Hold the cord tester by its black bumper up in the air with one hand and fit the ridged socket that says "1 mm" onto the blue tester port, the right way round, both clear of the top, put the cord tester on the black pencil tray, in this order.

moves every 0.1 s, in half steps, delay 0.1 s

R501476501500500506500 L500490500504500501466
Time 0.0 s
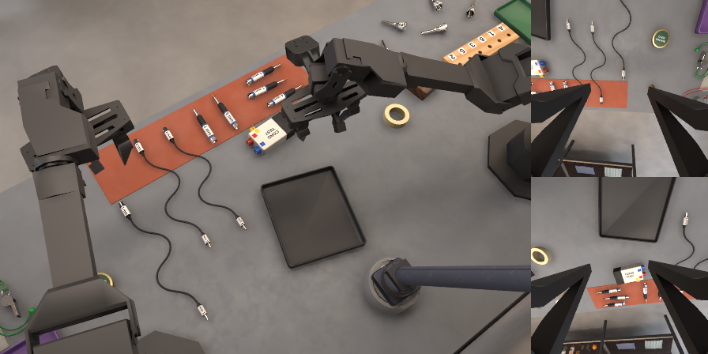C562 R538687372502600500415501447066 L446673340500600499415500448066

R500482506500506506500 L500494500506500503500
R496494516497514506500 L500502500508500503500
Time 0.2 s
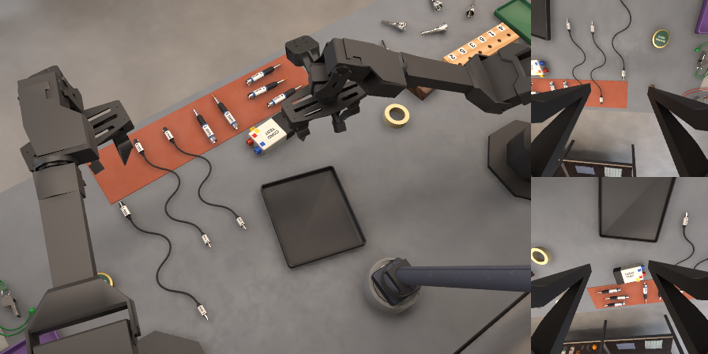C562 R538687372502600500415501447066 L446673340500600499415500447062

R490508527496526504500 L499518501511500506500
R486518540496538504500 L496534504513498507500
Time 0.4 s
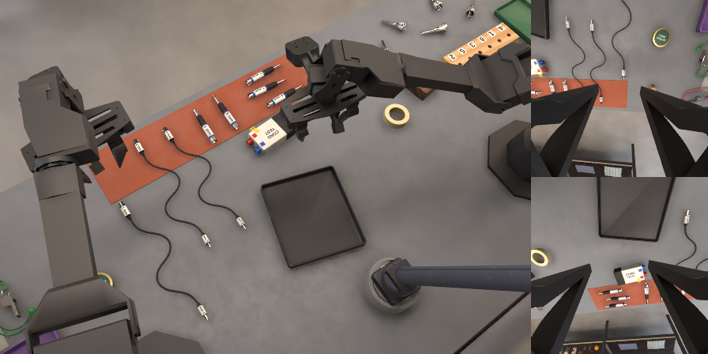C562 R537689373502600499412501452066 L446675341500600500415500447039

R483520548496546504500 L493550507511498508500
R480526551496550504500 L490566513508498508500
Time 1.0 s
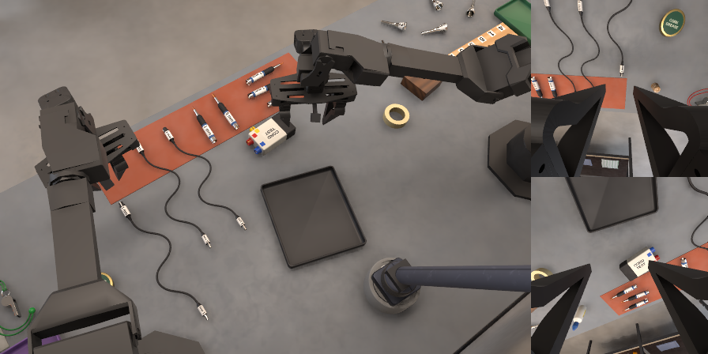C562 R533696383500600496401499486066 L444689343494600505416498447032

R476530552493550504500 L492572514507498507500
R472524554496550507500 L492572514508500508500
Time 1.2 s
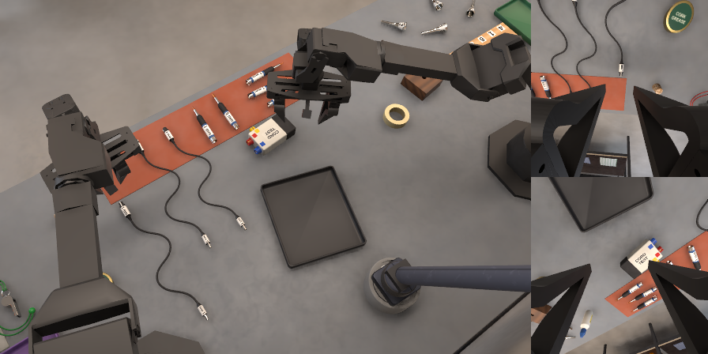C562 R532700387500600495400500500066 L443695344492599507416497446032

R470520552496550510500 L490572513508500508500
R472526551496552507500 L490572513508500508500
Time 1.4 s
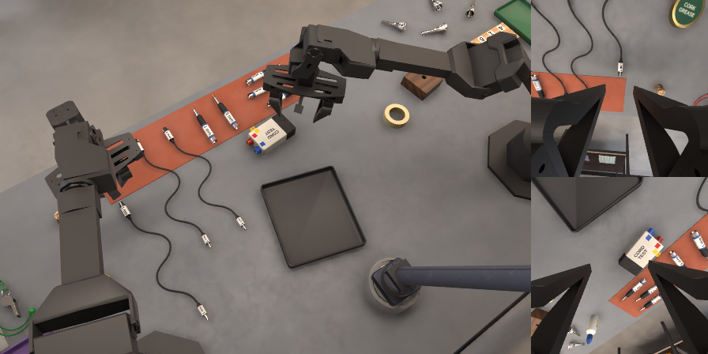C562 R530703392498600494401499517066 L442702345490599510416497446032

R475532548494552506500 L492572511507498507500
R479542547494550503500 L493572513507498507500
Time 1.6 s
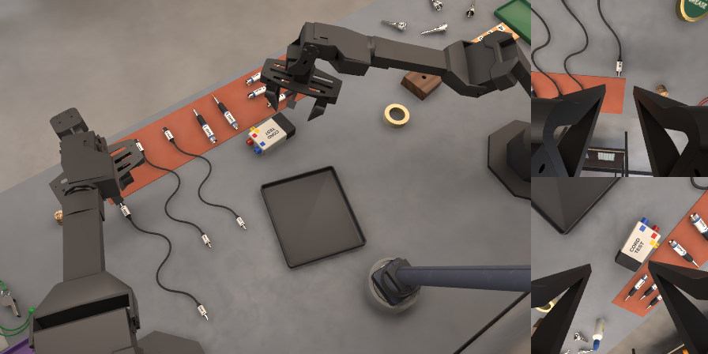C562 R528706395496600493405498531066 L441707346488599511417496445032

R480546542494550503500 L494572511507498507500
R483550537494550503500 L494572511508500508500
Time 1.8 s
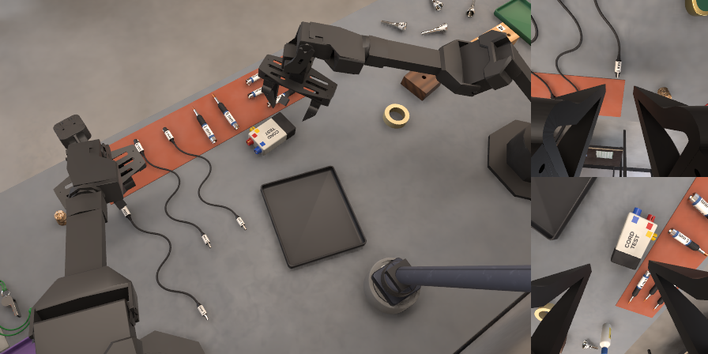C562 R527709398495600493408498540066 L441711347486598513417496444032

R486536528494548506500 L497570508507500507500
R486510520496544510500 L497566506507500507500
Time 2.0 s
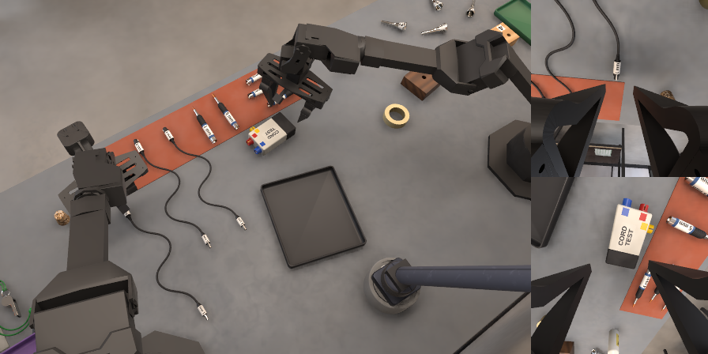C562 R525714401493599492417499555066 L440718348484598515417495444032

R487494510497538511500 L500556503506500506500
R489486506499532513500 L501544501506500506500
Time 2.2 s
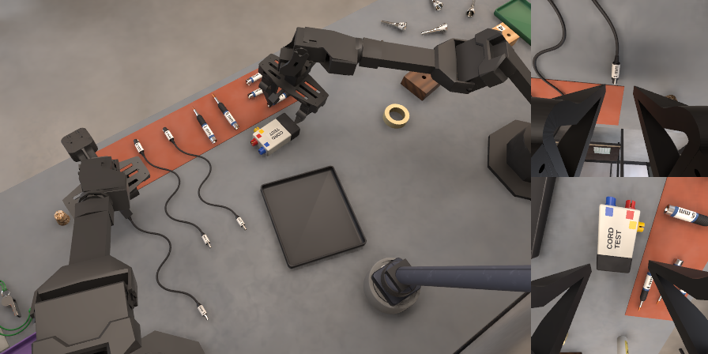C562 R525717402492599492422499562066 L440722348483597516418495444032

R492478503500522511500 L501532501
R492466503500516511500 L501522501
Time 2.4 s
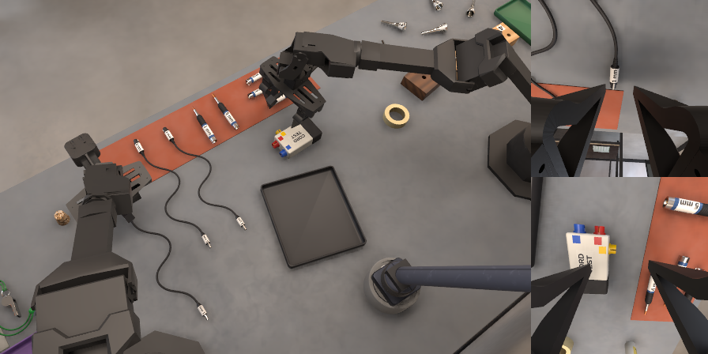C562 R524721402492599492427500569066 L440725348481597517418494443032

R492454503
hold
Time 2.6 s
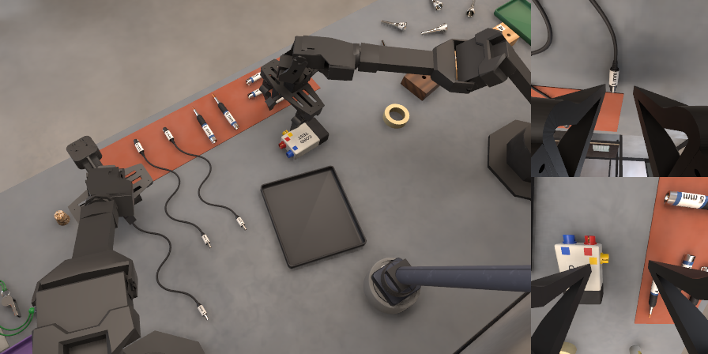C562 R524722402491599492430500572066 L440727348481597518418494443032

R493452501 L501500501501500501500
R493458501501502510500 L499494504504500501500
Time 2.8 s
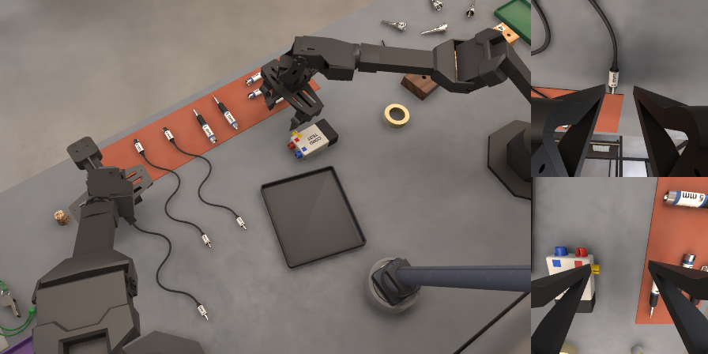C562 R524722402491599492431500572066 L440727348481596518418494443032

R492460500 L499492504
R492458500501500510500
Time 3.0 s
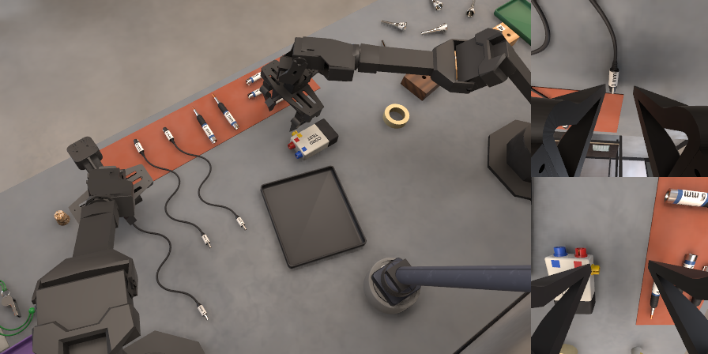C562 R524723402491599492431500572066 L440727348480596518418494443032

hold
hold
R520450494503502508500
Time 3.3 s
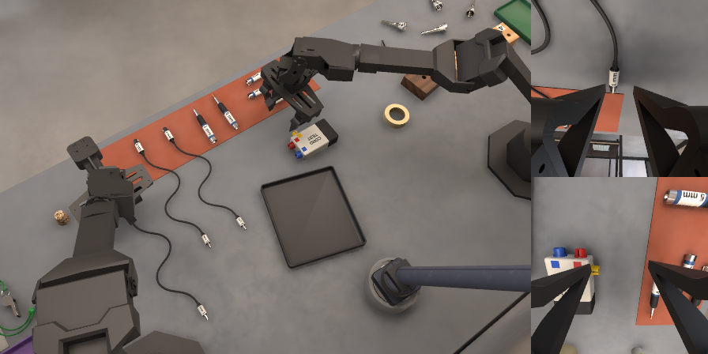C562 R524723402491599492431500572066 L440727349480596518418494443032

R551444489504506507500
R585436483506510506500
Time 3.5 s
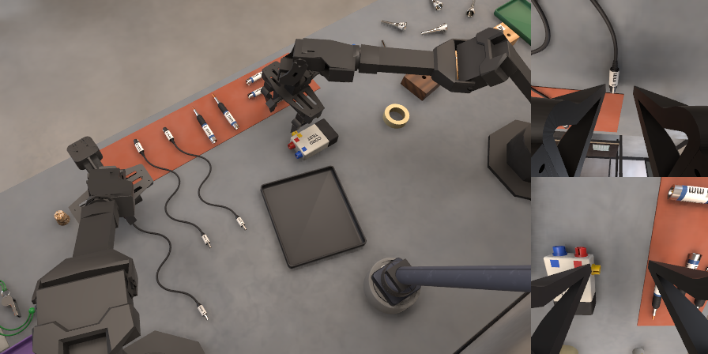C562 R528724402493599492432501573066 L440727349480596518418494443032

R602434480507512507500
R599446480507512507500
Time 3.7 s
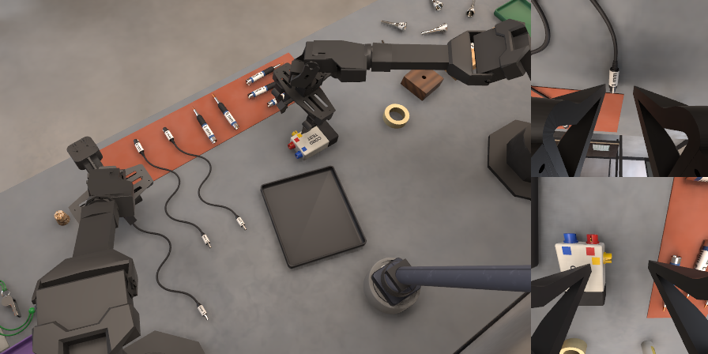C562 R533723400494600493433501575066 L440727349480596518418494443032

R585458483504510507500
R559462489504508507500
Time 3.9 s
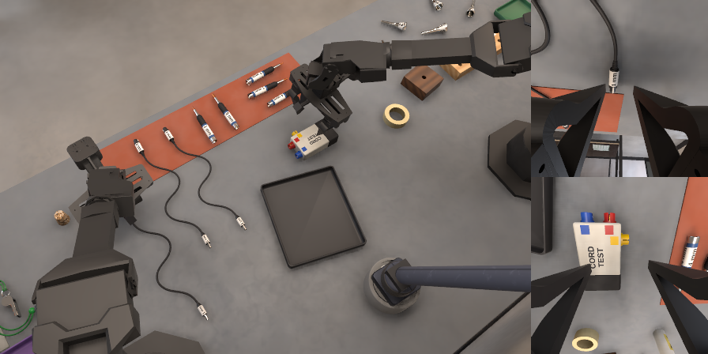C562 R541722399494600495436500577066 L440727348480596518418494443032

R538464493
hold
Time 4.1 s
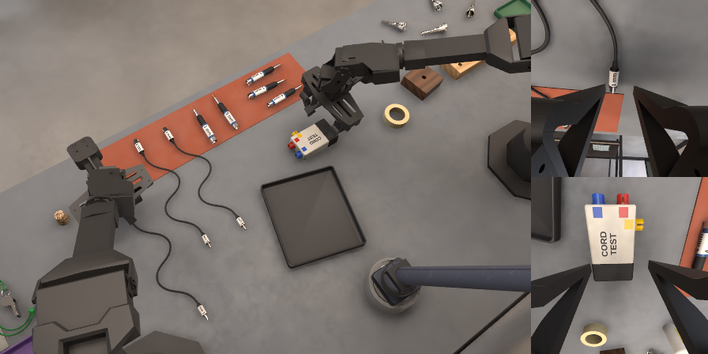C562 R547723398495600495438501578066 L440727348480596518418494443032

hold
R497462500501500510500
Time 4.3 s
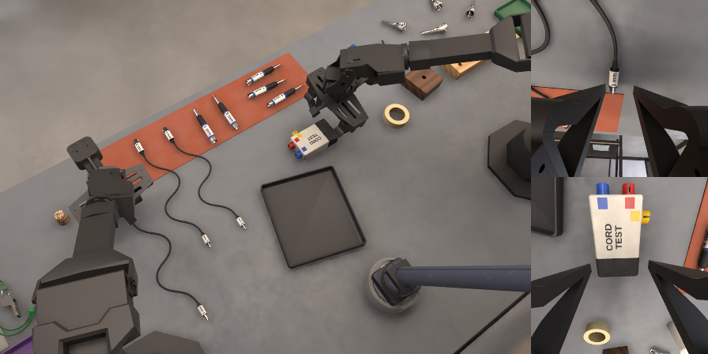C562 R549723398496600496438501578066 L440727348480596518418494443032

R494466500
hold
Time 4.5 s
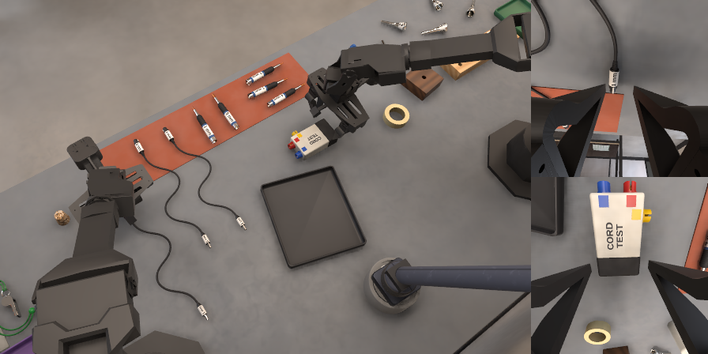C562 R549723398496600496438501578066 L440727348480596518418494443032

R493466501500500508500
hold
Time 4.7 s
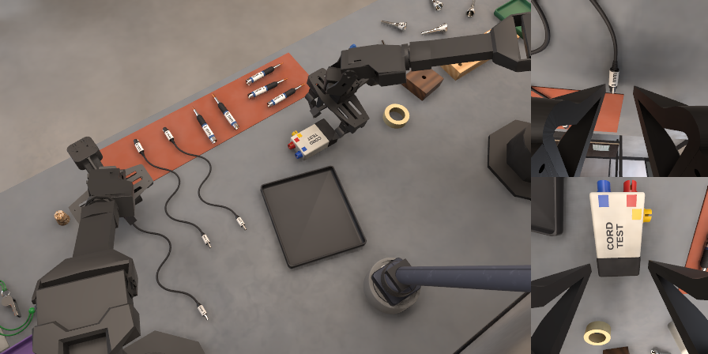C562 R549723398496600496438501578066 L440727348480596518418494443032

hold
R503468508501506510500 L506502503501506501500
R511478514501510510500 L511512503500510500500
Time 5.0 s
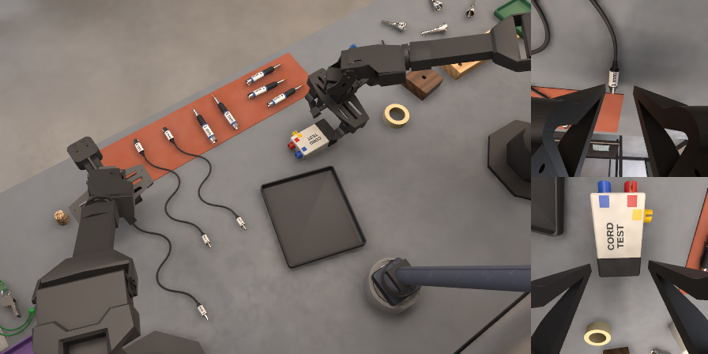C562 R549723398496600495438501578066 L440727348480596518418494443032

R517506514501512507500 L514522503500512500500
R514528511501508504500 L514530503500510500500
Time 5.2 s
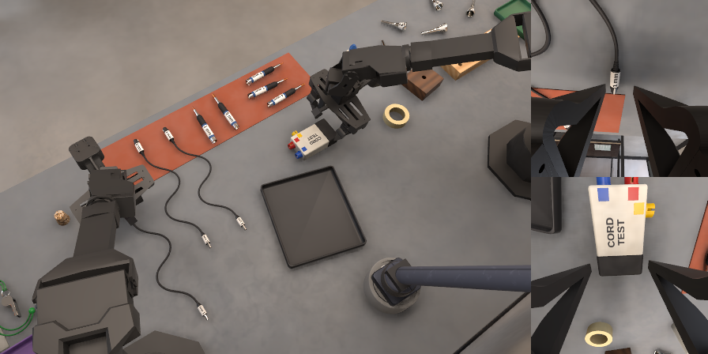C562 R550725398496600496440501580066 L440728349481596519416494445032

R508532508500504503500 L510528501500506500500
R503528506 L507524501
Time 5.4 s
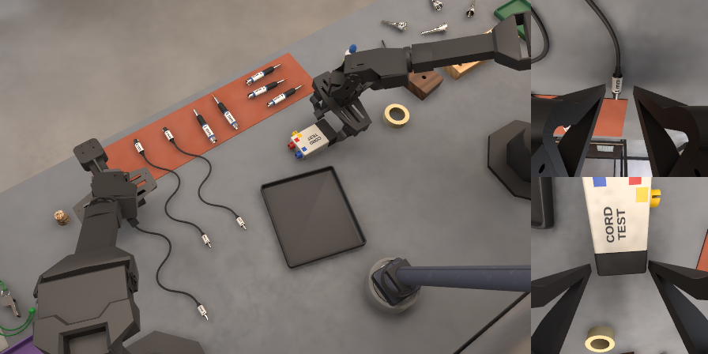C562 R552729399495600496442501581066 L441731349481596519415494448032

R501524504 L504518501
R500518503 L503512500
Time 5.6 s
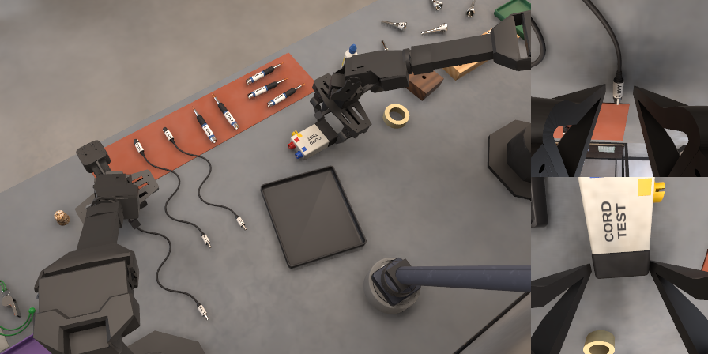C562 R552731399495600496442501582066 L442732349481596519415494448032

hold
hold
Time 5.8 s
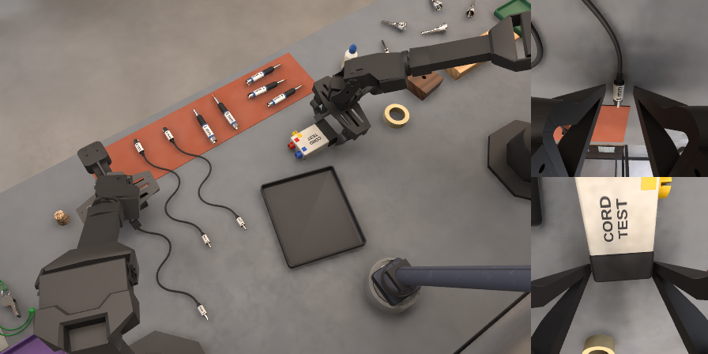C562 R552732399495600496442501582066 L442733349481596519415494448032

hold
hold
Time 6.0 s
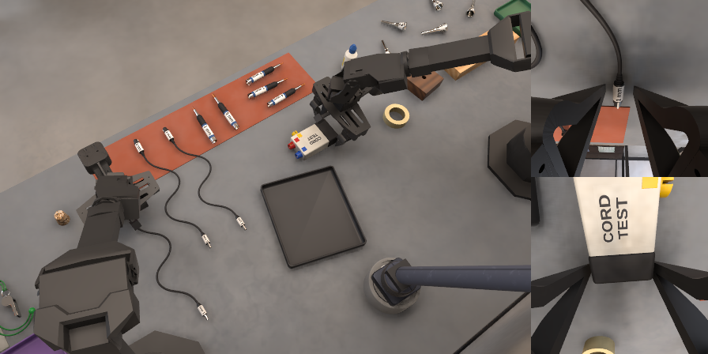C562 R552733399495600496442501582066 L442733349481596519415494448032

R499498501501500501460 L501502499500500500468
R499498501501500501460 L501504499
R499498501501500501460
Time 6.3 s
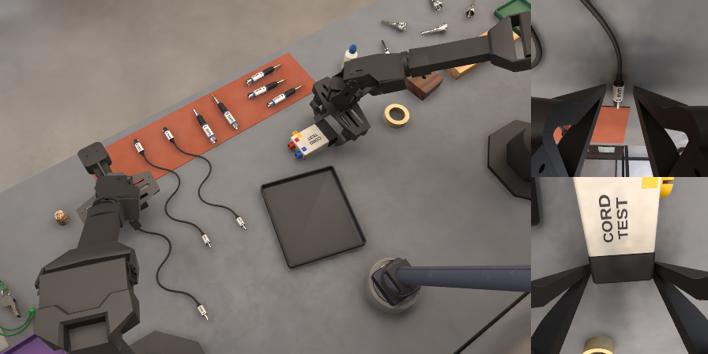C562 R552733399495600496442501582060 L442733349481596519415494448026

R500496500500500500490
R500496500500500500490
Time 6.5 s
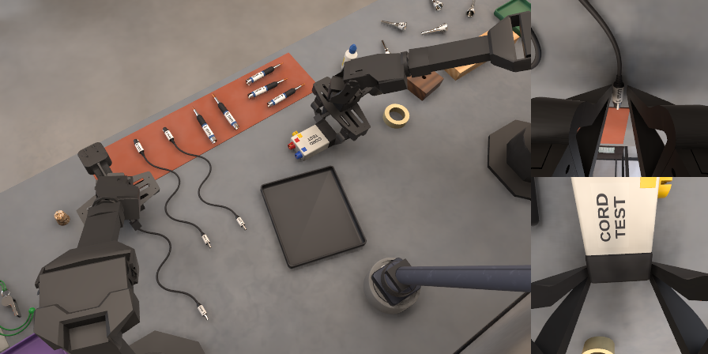C562 R552733399495600496442501582058 L442734349481596519415494448012

R500496500500500500490
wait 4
R493462501501500507500 L501468507504500501500
R486428503503500511500 L501434513508502500500
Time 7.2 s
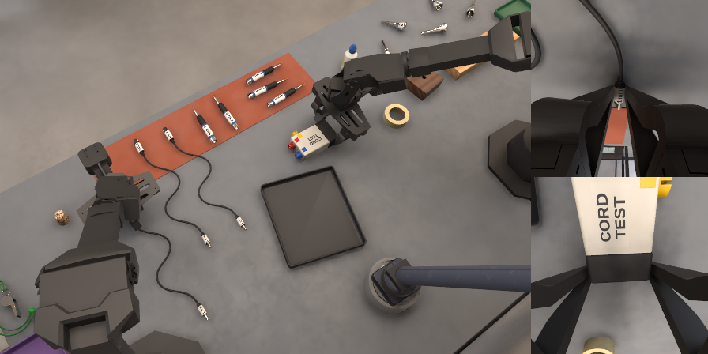C562 R552733399495600496442501582058 L442734349481596519415494448011

R483402497501494516500 L511404511508504494500
R476382493503488520500 L523384511513508487500
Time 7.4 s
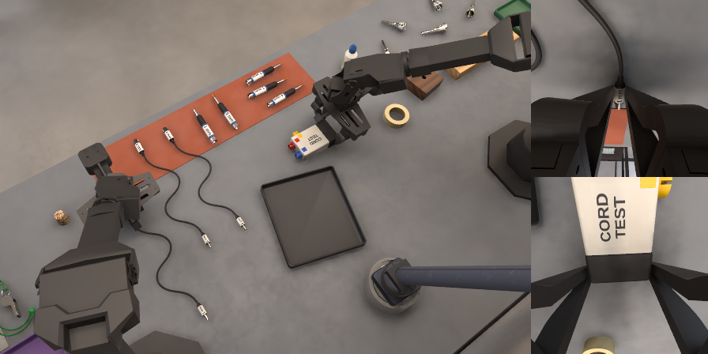C562 R553732399496600496442501581058 L442732348482597517414493449011

R466374483504478527500 L548392500511512475500
R460384475504472527500 L574410486509516463500
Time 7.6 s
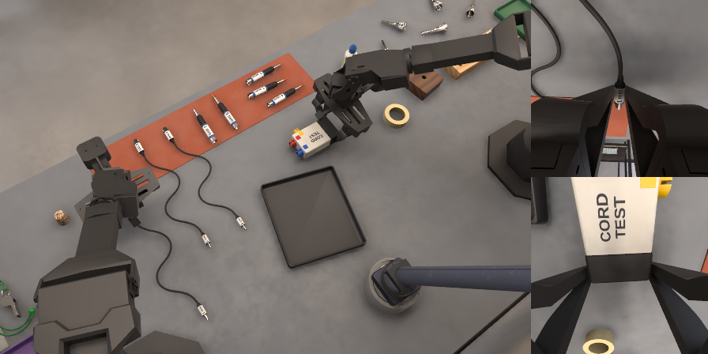C562 R552728399495600496441500580058 L444727348485597518413496450011

R453412465504468527500 L593428480509520458500
R448438459504468524500 L606440479509522455500
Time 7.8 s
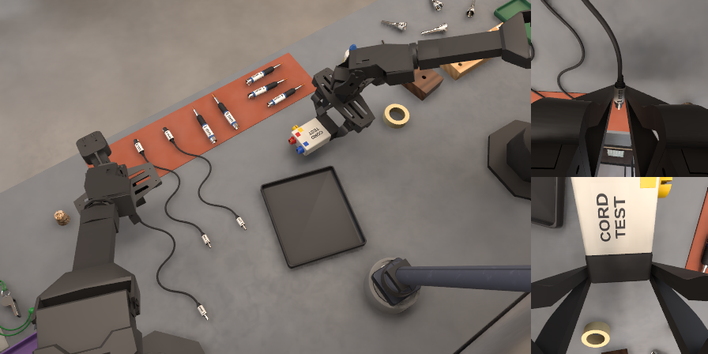C562 R550722397490599496434496575058 L450720346497598519411506455011

R442450453504466524500 L612452476509522452500
R436452450503466525500 L617460470506522452500
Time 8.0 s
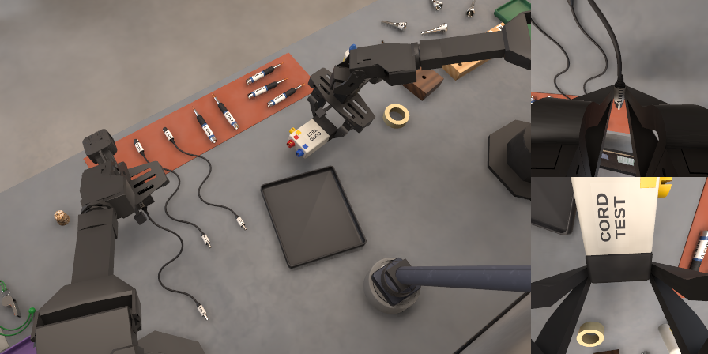C562 R548720395488599496429494570058 L456717345507598520410514459011

R435460449503466525500 L617464470506522452500
R435468449504468524500 L617464470506522452500
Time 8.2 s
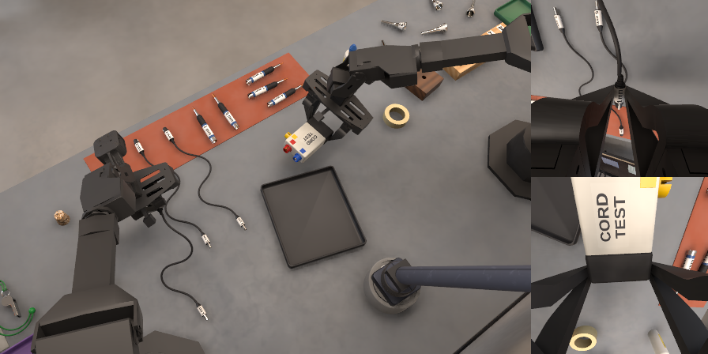C562 R543717391482598495422488561058 L467715343524595519410529466011

R436472448504468524500 L617464470506524452500
R435472446503468523500 L617464470506524452500
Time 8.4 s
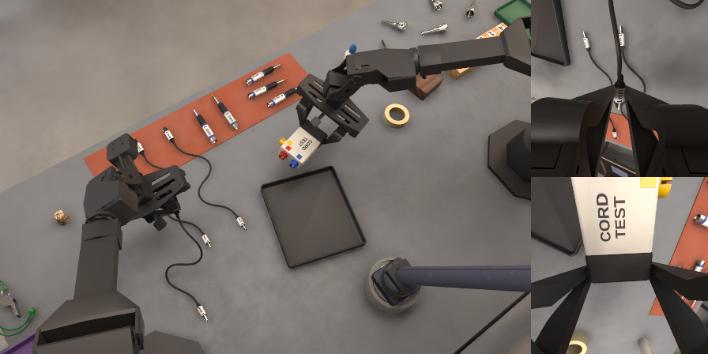C562 R539716387477597495418484554058 L475713340537591518413541472011

R436472445501466524500 L617468468504524451500
R436472445501466524500 L616474466501522451500
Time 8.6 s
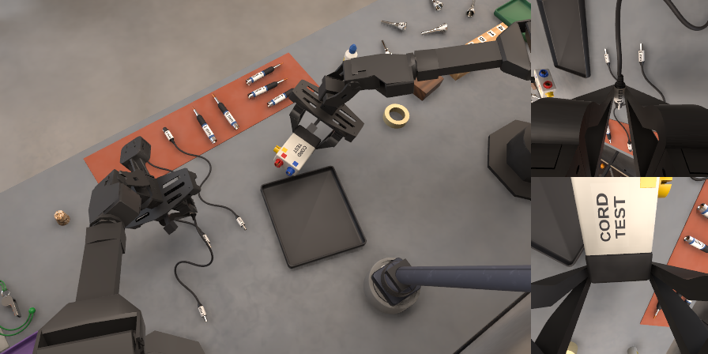C562 R534715383473596493414479547058 L484712338549586515417551478011

R436472445503466525500 L616474466500522452500
R436470445503468523500 L613474466500522452500
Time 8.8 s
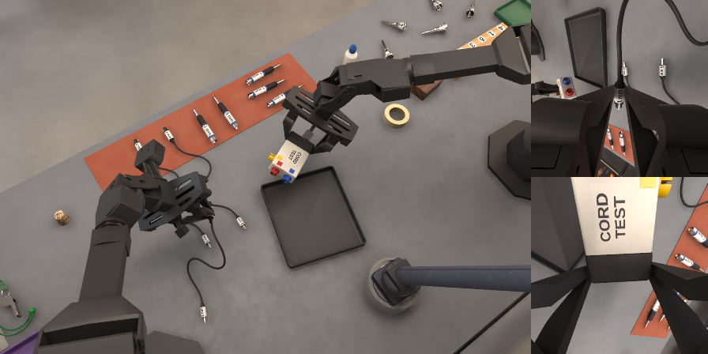C562 R531714380470595492412476541058 L491711336558580513422559482011

R439470448503470523500 L607478469499522453500
R443470452501472521500 L596480472500520458500
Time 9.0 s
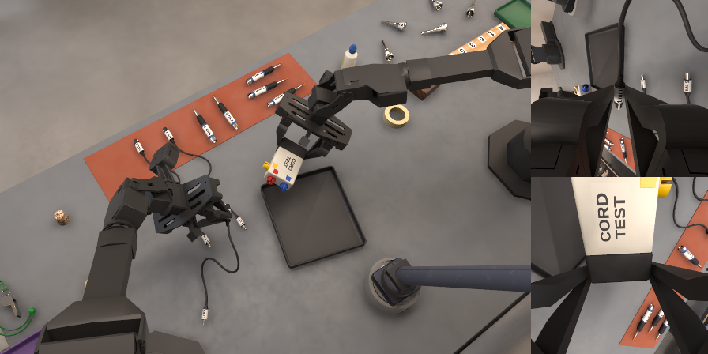C562 R527714377467594490410471532058 L499709334568573509428569487011

R452472460501478518500 L579482477499516465500
R459474467501482516500 L562484480499512473500
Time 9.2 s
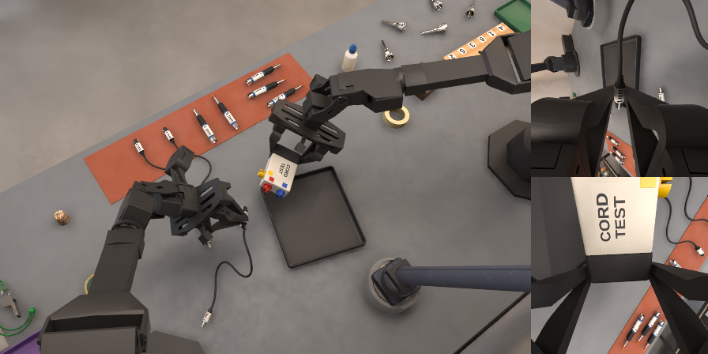C562 R523713373464592488409467525058 L507707332576564505436576491011

R469474475501488513500 L545488486497508480500
R476476482500492511500 L531492489500506486500
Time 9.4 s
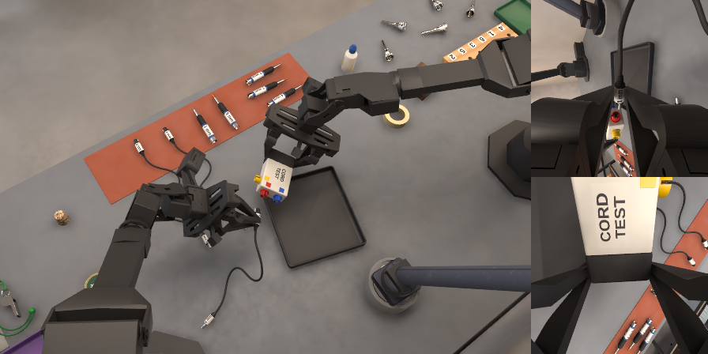C562 R520712370461591486409464519058 L513706330582557502443582493011

hold
R487476493 L510496496500502494500
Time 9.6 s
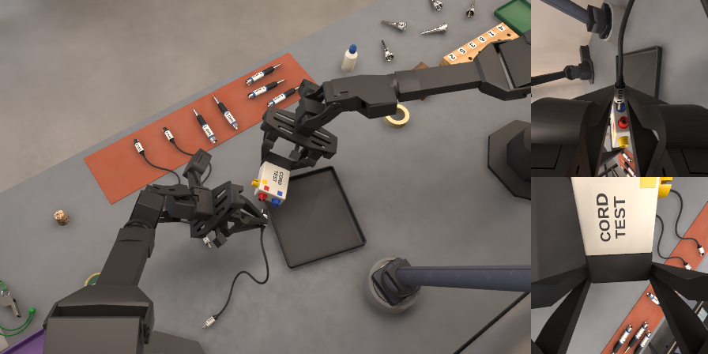C562 R519712369461591485409463517058 L515705330584555501446584494011

R490470496 L504494499500500497500
R492464497 L503492500501500499500
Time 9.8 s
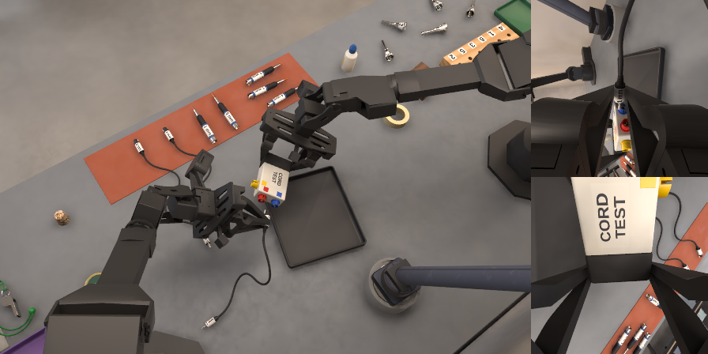C562 R519712369460591485409463517058 L515705329584554501446584494011

R492462497 L503490503
hold
